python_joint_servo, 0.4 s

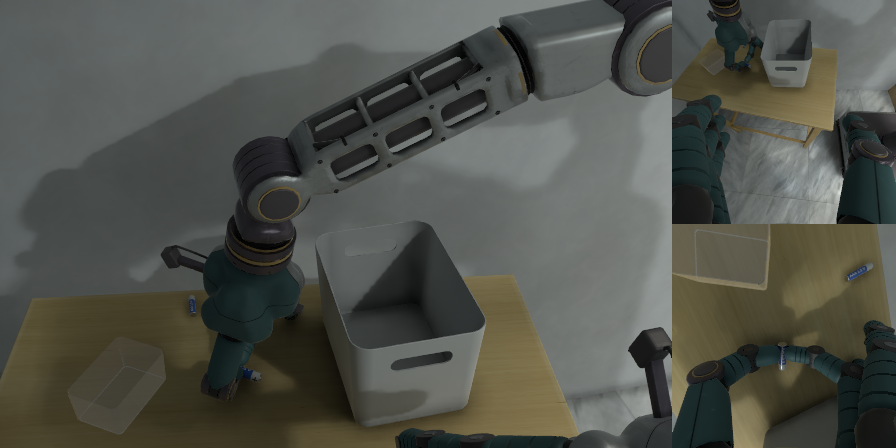R joints -4 78 -22 35 -8 57 122, 998 -259 20, 18 -15 -97, -48 -88 5, 5, tips 0 -20 208, 37 140 225, 0 13 211, -37 140 226. L joints 13 39 -3 91 39 59 -37, 750 138 242, 11 -76 -64, -99 -8 -7, 202, tips 0 120 232, 37 -117 234, 0 -117 234, -37 -117 234. Torso joints 43. Camera 1027 523 810, -18 -80 -57, -97 23 -1
right.servo_j([-0.072, 1.370, -0.389, 0.612, -0.144, 0.991, 2.125])
right.gripper.move(0.005)
right.move_thumb(0.000, -0.020, 0.208)
right.move_index(0.037, 0.140, 0.225)
right.move_middle(0.000, 0.013, 0.211)
right.move_ring(-0.037, 0.140, 0.226)
left.servo_j([0.228, 0.673, -0.050, 1.584, 0.678, 1.032, -0.645])
left.gripper.move(0.202)
left.move_thumb(0.000, 0.120, 0.232)
left.move_index(0.037, -0.117, 0.234)
left.move_middle(0.000, -0.117, 0.234)
left.move_ring(-0.037, -0.117, 0.234)
torso.move(0.043)

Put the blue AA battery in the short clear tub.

right.servo_j([-0.088, 1.312, -0.387, 0.652, -0.139, 1.003, 2.117])
right.gripper.move(0.000)
right.move_thumb(0.000, -0.018, 0.207)
right.move_index(0.037, 0.138, 0.226)
right.move_middle(0.000, 0.010, 0.209)
right.move_ring(-0.037, 0.147, 0.220)
